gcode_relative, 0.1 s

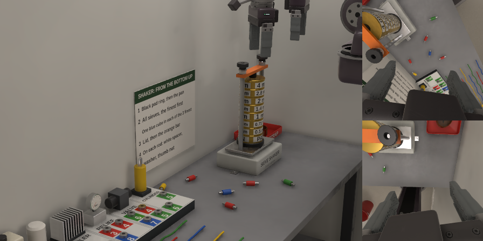R 362 -125 422, 0 0 -100, 20 -98 0, 94. L 367 152 421, 1 0 -100, -69 73 0, 94. Base. Camera -358 1722 776, 51 -80 -32, -85 -53 -1

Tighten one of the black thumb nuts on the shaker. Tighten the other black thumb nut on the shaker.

M2
